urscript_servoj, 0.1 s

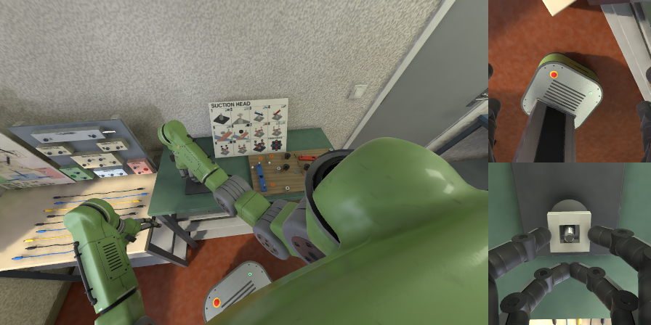R joints -12 22 40 49 124 143 -16, 597 -88 91, 0 0 -100, -88 47 0, 30, tips 18 -23 146, 18 24 146, -18 5 146, -18 -6 146. L joints -1 -35 84 60 126 141 -115, 435 191 70, 0 0 -100, 48 -88 0, 126, tips 18 74 147, 18 -74 147, -18 -74 147, -18 74 147. Torso joints 740. Base. Head -35 52. Camera 95 -43 730, 51 -36 -79, -57 -82 0
servoj([-0.2100, 0.3811, 0.6936, 0.8516, 2.1595, 2.4922, -0.2819]) # right
rq_move(194) # right
set_thumb([0.018, -0.023, 0.146]) # right
set_index([0.018, 0.024, 0.146]) # right
set_middle([-0.018, 0.005, 0.146]) # right
set_ring([-0.018, -0.006, 0.146]) # right
servoj([-0.0201, -0.6180, 1.4729, 1.0520, 2.1925, 2.4533, -1.9995]) # left
rq_move(0) # left
set_thumb([0.018, 0.074, 0.147]) # left
set_index([0.018, -0.074, 0.147]) # left
set_middle([-0.018, -0.074, 0.147]) # left
set_ring([-0.018, 0.074, 0.147]) # left
set_torso([0.740])
set_base([0.000, 0.000, 0.0000])
set_head([-0.6097, 0.9012])

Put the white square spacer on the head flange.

servoj([-0.2104, 0.3810, 0.6625, 0.8681, 2.1851, 2.4578, -0.2559]) # right
rq_move(223) # right
set_thumb([0.018, -0.014, 0.143]) # right
set_index([0.018, 0.010, 0.142]) # right
set_middle([-0.018, -0.009, 0.139]) # right
set_ring([-0.018, 0.008, 0.139]) # right
set_base([0.000, 0.000, 0.0001])
